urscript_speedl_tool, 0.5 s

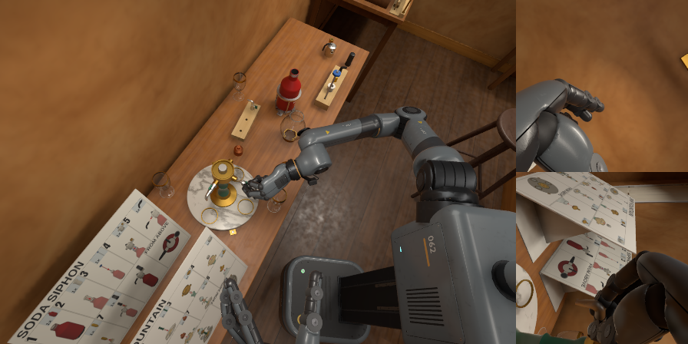R 56 790 334, -71 63 30, -49 -14 -86, 5, tips 16 36 123, 24 57 125, 6 58 124, -14 43 56. L 62 395 23, -10 -7 99, 99 2 11, 96, tips 17 13 122, 29 -106 123, 6 -107 125, -18 -107 121. Base. Camera 1012, 9 90 44, 99 -10 0

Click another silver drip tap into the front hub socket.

speedl(in_tool([-0.003, 0.001, 0.009, -0.03, -0.12, 0.01]), a=5) # right
rq_move(255) # right
set_thumb([0.000, 0.000, 0.000]) # right
set_index([0.000, 0.000, 0.000]) # right
set_middle([0.000, 0.000, 0.000]) # right
set_ring([0.000, 0.000, 0.000]) # right
speedl(in_tool([0.000, 0.000, 0.000, 0.00, 0.00, 0.00]), a=5) # left
rq_move(0) # left
set_thumb([0.000, 0.000, 0.000]) # left
set_index([0.000, 0.000, 0.000]) # left
set_middle([0.000, 0.000, 0.000]) # left
set_ring([0.000, 0.000, 0.000]) # left
set_base([0.000, 0.000, 0.000])
